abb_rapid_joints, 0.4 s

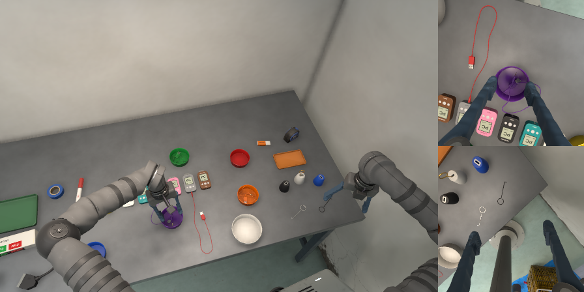R joints 68 71 -56 116 138 -132 -64, 435 -385 193, 0 0 -100, -42 -91 0, 124. L joints 104 49 -122 100 -94 80 -143, 494 254 80, -14 -15 -98, -29 95 -10, 56. Camera 19 162 1227, 56 -9 -83, -10 -99 4
T_ROB_R: MoveAbsJ [67.8,71.5,-56.0,116.3,137.8,-132.1,-63.8], vmax, fine, tool0;
T_ROB_R: g_MoveTo 124.0;
T_ROB_L: MoveAbsJ [104.3,48.8,-121.6,100.3,-94.1,80.1,-143.4], vmax, fine, tool0;
T_ROB_L: g_MoveTo 56.0;

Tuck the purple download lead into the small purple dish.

T_ROB_L: MoveAbsJ [97.5,48.7,-117.3,83.6,-75.1,92.2,-138.3], vmax, fine, tool0;
T_ROB_L: g_MoveTo 93.6;
